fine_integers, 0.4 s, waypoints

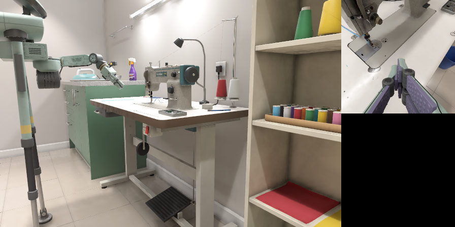R 632 -32 885, 46 -54 -71, -77 -64 -1, 0. Base. Camera 106 -1442 923, 53 83 -15, 84 -54 -1
63171,-3212,88488,23880,-11229,9929,0,0,0,0

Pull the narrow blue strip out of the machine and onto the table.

63191,-3184,88508,23877,-11227,9934,9,6165,7203,0
